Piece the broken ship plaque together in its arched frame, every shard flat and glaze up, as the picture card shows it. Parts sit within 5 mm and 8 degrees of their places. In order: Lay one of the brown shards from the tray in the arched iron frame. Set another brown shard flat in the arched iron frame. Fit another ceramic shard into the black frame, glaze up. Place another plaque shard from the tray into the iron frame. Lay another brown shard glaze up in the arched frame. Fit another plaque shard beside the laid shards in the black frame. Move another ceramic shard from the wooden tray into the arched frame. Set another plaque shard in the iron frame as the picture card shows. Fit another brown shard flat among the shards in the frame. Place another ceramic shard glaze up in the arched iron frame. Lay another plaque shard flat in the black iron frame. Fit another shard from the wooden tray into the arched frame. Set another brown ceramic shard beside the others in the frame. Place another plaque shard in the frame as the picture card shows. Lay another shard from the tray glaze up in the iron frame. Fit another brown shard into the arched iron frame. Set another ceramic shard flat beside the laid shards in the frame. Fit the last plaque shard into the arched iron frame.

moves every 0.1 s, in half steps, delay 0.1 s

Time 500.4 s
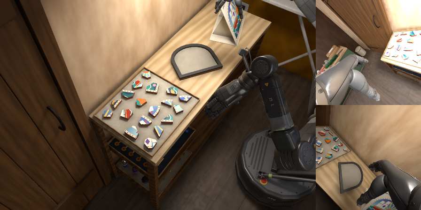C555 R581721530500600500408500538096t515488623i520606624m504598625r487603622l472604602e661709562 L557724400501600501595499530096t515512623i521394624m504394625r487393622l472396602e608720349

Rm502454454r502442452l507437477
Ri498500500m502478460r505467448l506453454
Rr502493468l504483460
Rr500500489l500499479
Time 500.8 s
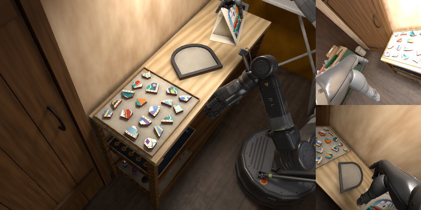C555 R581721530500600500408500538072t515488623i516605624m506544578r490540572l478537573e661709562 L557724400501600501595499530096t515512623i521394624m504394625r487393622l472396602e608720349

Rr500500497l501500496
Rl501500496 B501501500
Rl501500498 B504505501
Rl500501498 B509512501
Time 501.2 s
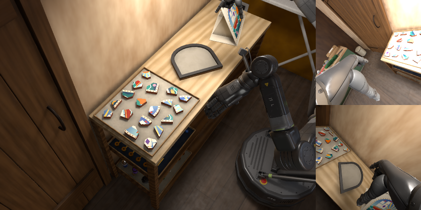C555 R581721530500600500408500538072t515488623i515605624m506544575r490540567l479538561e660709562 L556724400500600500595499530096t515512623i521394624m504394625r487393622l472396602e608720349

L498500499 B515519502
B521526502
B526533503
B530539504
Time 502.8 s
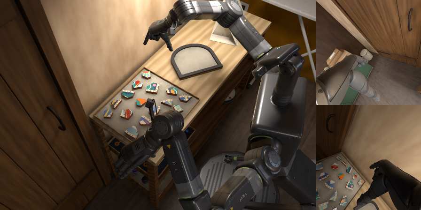C555 R495721476501600500406500534072t515488623i515605624m506544575r490540566l479539560e577709514 L478724345501600501594499535096t515512623i521394624m504394625r487393622l472396602e534720299

B526533503
B521527503
B515520502
B510513502
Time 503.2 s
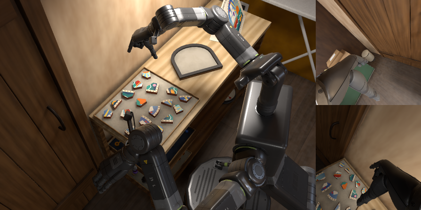C555 R480721466500600500406500533072t515488623i515605624m506544575r490540566l479539560e560709504 L464724335501600501593499536096t515512623i521394624m504394625r487393622l472396602e519720288

hold
hold
hold
hold
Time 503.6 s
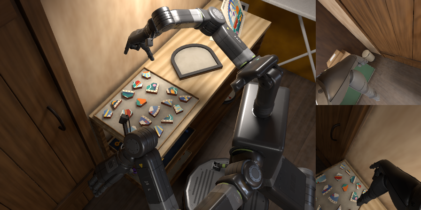C555 R479721464500600500405500533072t515488623i515605624m506544575r490540566l479539560e556709501 L463723333500600500593499536096t515512623i521394624m504394625r487393622l472396602e516719285

L497502497500500500500
hold
hold
hold
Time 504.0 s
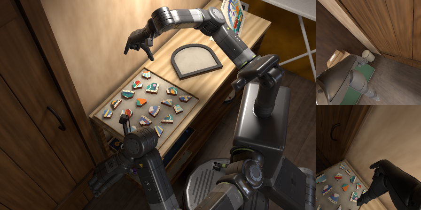C555 R478721464500600500405500532072t515488623i515605624m506544575r490540566l479539560e556709501 L462724333500600501593499536096t515512623i521394624m504394625r487393622l472396602e516720285

hold
R504498501
R501500498497500500500 L502498501
R501502493493498499500
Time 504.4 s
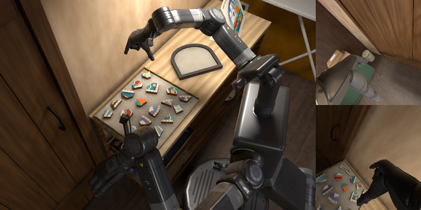C555 R478721464500600500405500533072t515488623i515605624m506544575r490540566l479539560e556709501 L462724333500600500593500536096t515512623i521394624m504394625r487393622l472396602e516720285

R502506486487498500500
R503508479482496500500e502510507
R503508471476496501500e504510508
R504508464469496500500e502514510
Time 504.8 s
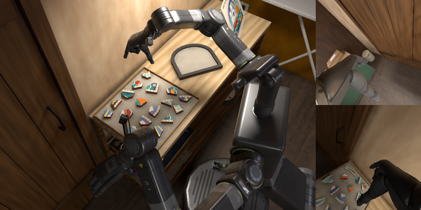C555 R478723460501599489405504530072t515488623i515605624m506544575r490540566l479539560e556711502 L462724333500600500593499536096t515512623i521394624m504394625r487393622l472396602e516720285

R505508457462496499500e501520511
R509506452456496499500e505520515
R512502449450498497500e503526515
R515492445443498493500e503528515
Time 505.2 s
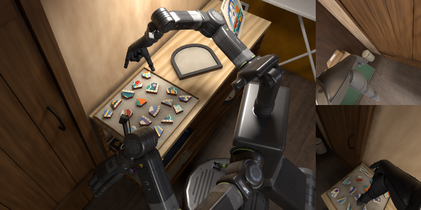C555 R479725449503592461404514525072t515488623i515606624m506544575r490540566l479539560e556714504 L462724333500600500593499536096t515512623i521394624m504394625r487393622l472396602e516720285

R518484442437500491500e507526516
R522474443432502487500e510528519
R524462447426502485500e506538518
R525448455420504479500e507540519
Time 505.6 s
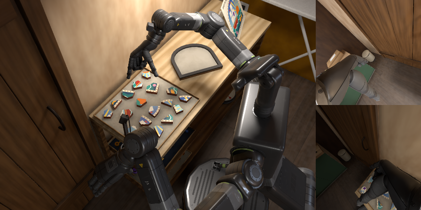C555 R483720435510564424406532515072t515488623i515606624m506544575r490540566l479539560e558720508 L462724333500600500593499536096t515512623i521394624m504394625r487393622l472396602e516720285

R527438465416504473500e512540520
R524426481412506467500e514540520
R521412497408506463500e517538520
R518410516406506457500e522540521
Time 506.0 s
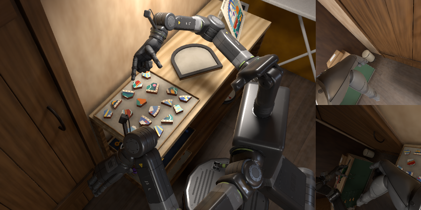C555 R488703427513505401416554491072t515488623i515606624m506544575r490540566l479539560e560728512 L462724333500600501593500536096t515512623i521394624m504394625r487393622l472396602e516720285

R510410537405506451500e524538521
R501412561402506445500e527540521
R491424582400504441500e526544519
R482438598398500437500e527544518
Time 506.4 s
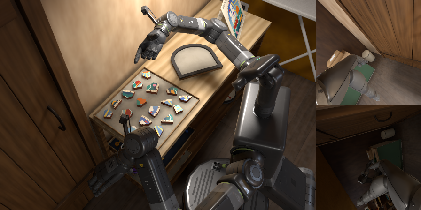C555 R488682437497437422439563452072t515488623i515606624m506544575r490540566l479539560e565736517 L462724333500600500593500536096t515512623i521394624m504394625r487393622l472396602e516720285

R473458611398498434500e528540516
R468476615396494427500
R465488588399484422500
R465490544406472422500
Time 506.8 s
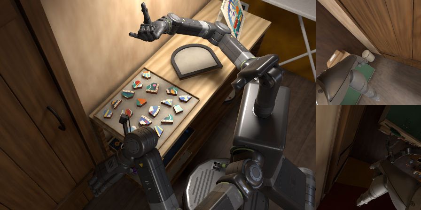C555 R480673462455413481469535412072t515488623i515606624m506544575r490540566l479539560e572744520 L462724333500600500593499536096t515512623i521394624m504394625r487393622l472396602e516720285

R468492504413464426500
R470498480418464430500
R467508477416468426500
R460524485420482424500e483460489
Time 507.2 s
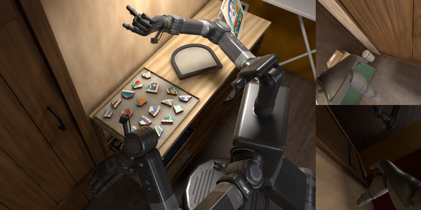C555 R470674464414450511498482402072t515488623i515606624m506544575r490540566l479539560e570740520 L462724333500600500593500536096t515512623i521394624m504394625r487393622l472396602e516720285

R459538496430496425500
R463550500439506427500e489452488
R475562502445514429500e486458486
R487570502448518432500e492460488
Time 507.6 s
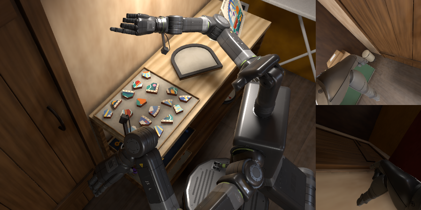C555 R461686463403511520478442422072t515488623i515606624m506544575r490540566l479539560e567731517 L462724333500600500593500536096t515512623i521394624m504394625r487393622l472396602e516720285

R497580503446522433500e490464487
R506588508448528435500e493470489
R517590511449532436500e493472489
R527586512452534439500e491478489
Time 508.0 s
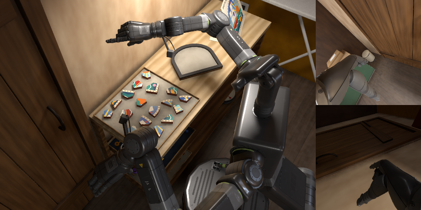C555 R461706464425563521435439454072t515488623i515606624m506544575r490540566l479539560e565724515 L462724333500600500593500536096t515512623i521394624m504394625r487393622l472396602e516720285

R535580511459536444500e493480489 Le501500498
R540574508465538449500e492480488
R546564508471540451500e495482490
R549554507475540455500e493482489
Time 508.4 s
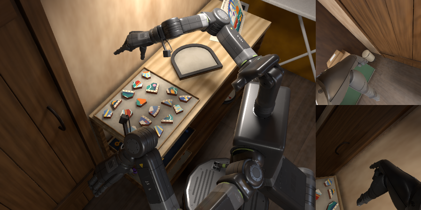C555 R470725466463592513407463491072t515488623i515606624m506544575r490540566l479539560e564720513 L462724333500600500593499536096t515512623i521394624m504394625r487393622l472396602e516720285

R550544509481538460500e495484490
R552538507486536464500e493484489
R549530507488532468500e498486493
R544524506491530471500
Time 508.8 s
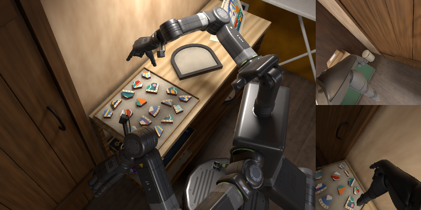C555 R481735467493600506403492521072t515488623i515606624m506544575r490540566l479539560e564716511 L462724333500600500593499536096t515512623i521394624m504394625r487393622l472396602e516720285

R542518507494526476500
R536514507497524479500
R532510506499520483500
R526506504499516486500
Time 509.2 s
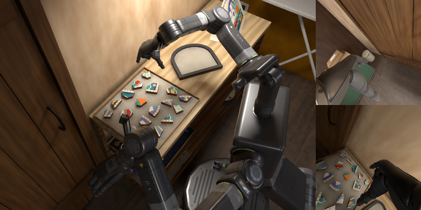C555 R490739469511599501408509539072t515488623i515606624m506544575r490540566l479539560e563714510 L462724333500600500593500536096t515512623i521394624m504394625r487393622l472396602e516720285

R519502503498510490500
R513502503500506494500
hold
R504498501
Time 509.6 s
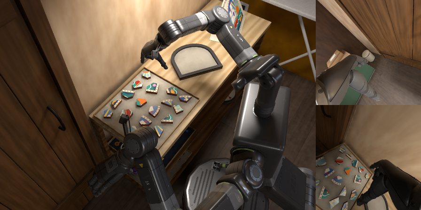C555 R493740469517599500412515545072t515488623i515606624m506544575r490540566l479539560e563714509 L462724333500600500593499536096t515512623i521394624m504394625r487393622l472396602e516720285

hold
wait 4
R506498502
hold
hold
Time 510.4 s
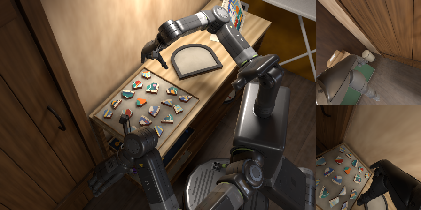C555 R494740469517599500412515545072t515488623i515606624m506544575r490540566l479539560e563714509 L462724333500600500593499536096t515512623i521394624m504394625r487393622l472396602e516720285

hold
R501502498500502500500t500505501i500495501
R500510494t500511502i500490502
R496530486500502503500t500512501i500488501
R492550475499504504500t500512500i500489500e488514498
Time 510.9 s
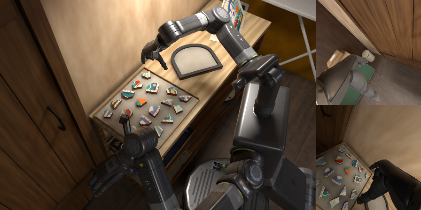C555 R494741468517599500413515546064t515493624i516600625m506544575r490540566l479539560e562714509 L462724333500600500593500536096t515512623i521394624m504394625r487393622l472396602e516720285

R487570466500504506500t500509501i500490501m500500499r500500499l500500499e481520494
R485582459500506506500t499500500i500499500m500499500e474526491
R485590456499506507500t500501500i500499500
R484588455501506508500t500515499i500486499m500500498r500500499l501500499
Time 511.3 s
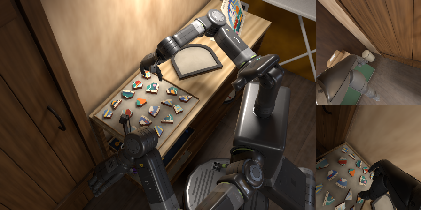C555 R491756461514599500414512549047t515504625i516588626m506544574r490540566l478539559e558718508 L462724333500600500593499536096t515512623i521394624m504394625r487393622l472396602e516720285

R485590456501506508500t500499500i499500500m500501500r500500501l501500500
R485590456501506508500t500503500i500498500m499500500r500500501
R484588457499506507500t500494500i500508500m500500501l500500501
R484590455499506507500e459542465
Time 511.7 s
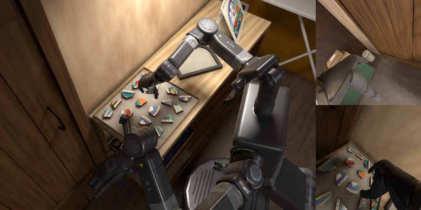C555 R487775452508600499415507553042t515508625i515585626m506544574r490540566l479539559e551727504 L462724333500600500593499536096t515512623i521394624m504394625r487393622l472396602e516720285

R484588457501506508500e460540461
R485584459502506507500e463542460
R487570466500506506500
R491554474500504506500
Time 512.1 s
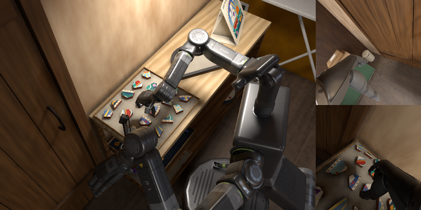C555 R483794442503600500418503557045t515506625i515588626m506544574r490540566l479539560e543736496 L462724333500600500593500536096t515512623i521394624m504394625r487393622l472396602e516720285

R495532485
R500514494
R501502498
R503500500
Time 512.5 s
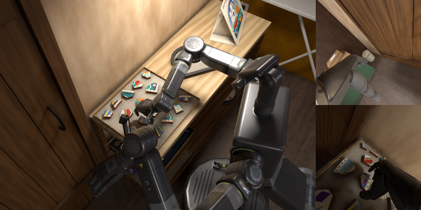C555 R481803438501600500419501558046t515506625i515589626m506544574r490540566l479539560e539741492 L462724333500600500593499536096t515512623i521394624m504394625r487393622l472396602e516720285

hold
hold
R501498508
R499496517499498502500
R494496529499494502500
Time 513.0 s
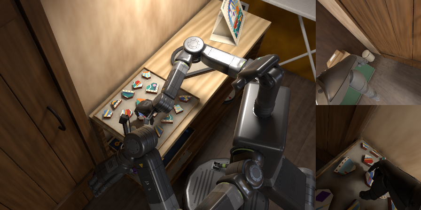C555 R481803438501600500419501558046t515506625i515589626m506544574r490540566l479539560e540742492 L462724333500600500593499536096t515512623i521394624m504394625r487393622l472396602e516720285

R492496538500492503500
R493498533502494501500
R497498519500496500500
R499498507
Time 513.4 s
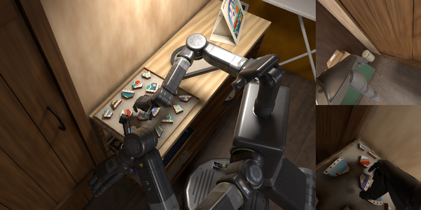C555 R479803445500600500416500554046t515506625i515589626m506544574r490540566l479539560e543742497 L462724333500600500593500536096t515512623i521394624m504394625r487393622l472396602e516720285

hold
hold
hold
R503510503500498500500i500499500
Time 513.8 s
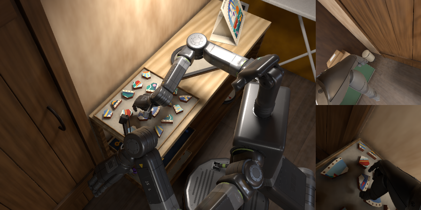C555 R478803445500600500416500554046t515506625i515589626m506544574r490540566l479539560e543742498 L462724333500600500593499536096t515512623i521394624m504394625r487393622l472396602e517720285

R503524503t500502500i500496500e498506499
R502526501
R501516498i500496500
R503508500t500502500i500496500
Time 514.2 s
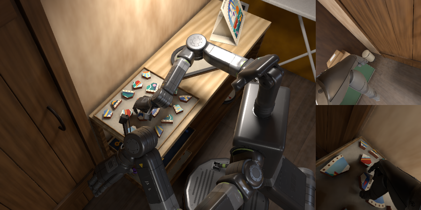C555 R478807445500600500415500553042t515507625i515585626m506544574r490540566l479539560e543743497 L462724333500600500593499536096t515512623i521394624m504394625r487393622l472396602e516720285

Ri500496500
Rt500502500i500496500
Ri500496500
Rt500502500i500495500
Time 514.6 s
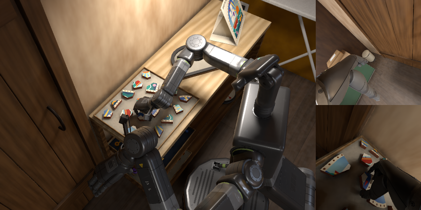C555 R478808445500600500415500553038t515509625i515581626m506544574r490540566l479539560e543744497 L462724333500600500593500536096t515512623i521394624m504394625r487393622l472396602e516720285

Rt500502500i500495500
Rt500503500i500498500
Rt500501499i500497499
R502490501t500506500i500492499m500500498r500500498l500500498
R502480501t501510499i501488498m500500497r500500497
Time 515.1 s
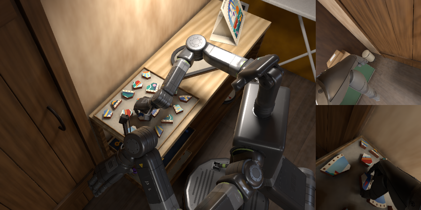C555 R478808445500600500415500553036t515510625i515578626m506544574r490540566l479539560e543744497 L462724333500600500593499536096t515512623i521394624m504394625r487393622l472396602e516720285

R503460503t501511499m500500497r500500497l501500497
R506444505500498500500t501513499i501488498m500500497r500500497
R513442519500494500500m500500497r500500497l501501497
R523452538500490500500m500500497r500500497
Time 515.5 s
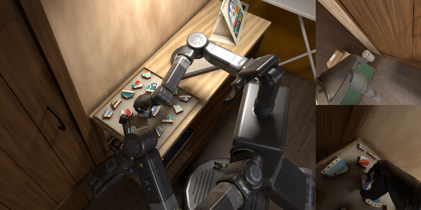C555 R479801446500600500415500553034t515510624i515575625m506544571r490540563l479539557e544740498 L462724333500600500593499536096t515512623i521394624m504394625r487393622l472396602e516720285

R538472569500482500500m500500497r500500497l500500498e568480565
R553488595500474500500m500500497r500500497l500500498e597486583
R564496613500470500500e624500589
R566498620500466500500t500513499m500500497r500501498l500501498e640508582
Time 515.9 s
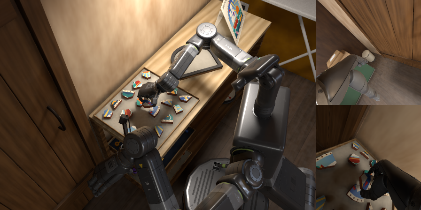C555 R485795459500600500409500541034t515510624i515575625m506544567r490540559l479540554e557736511 L462724333500600501593499536096t515512623i521394624m504394625r487393622l472396602e517719285

R566498620500466500500e646508566
R566498620500466500500e647508549
R568498621498466499500m500501498r499501499l500501499e645510534
R566498620500468500500e628510517
